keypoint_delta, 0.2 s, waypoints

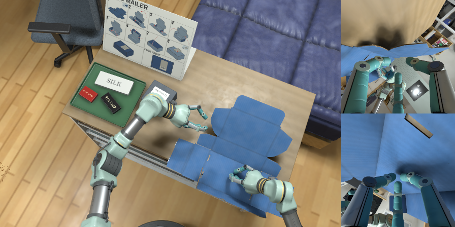R 267 1289 187, -49 79 36, -43 14 -89, 11, tips 0 -14 146, 12 7 146, -12 6 147. L 127 1190 382, 84 53 -14, 32 -26 91, 38, tips 0 27 146, 23 -13 145, -23 -13 145. Base. Camera 2052, 0 94 34, 100 0 0

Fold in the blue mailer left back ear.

R501511499512497521490503475t500500500i536512506m500500500 L496495487484528497494506499t500499501i500500501m500500501 B500500500
